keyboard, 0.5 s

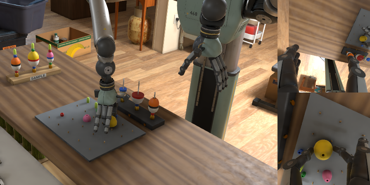R -53 806 1272, 13 99 -5, -34 -1 -94, 48, tips 0 -35 145, 23 93 137, 0 31 147, -23 93 138. L 249 498 1084, 0 100 0, -82 0 57, 126, tips 0 76 145, 23 -74 147, 0 -74 147, -23 -74 147. Base. Camera 844, 4 46 88, 100 -8 0

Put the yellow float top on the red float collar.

R> d11 r86 w20 q6 x15
